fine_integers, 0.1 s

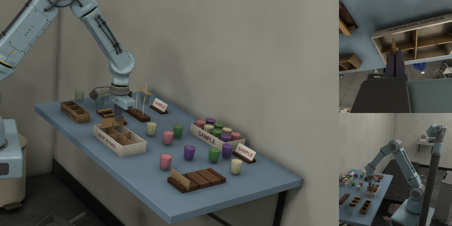R 513 24 78, 0 -1 -100, 29 -96 1, 2. Base. Camera 20 -1760 806, 34 87 -35, 94 -32 11
51343,2366,7845,31010,4627,15,156,0,0,0

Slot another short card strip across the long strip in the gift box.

51424,2309,7642,31019,4587,14,0,-16,2,-3
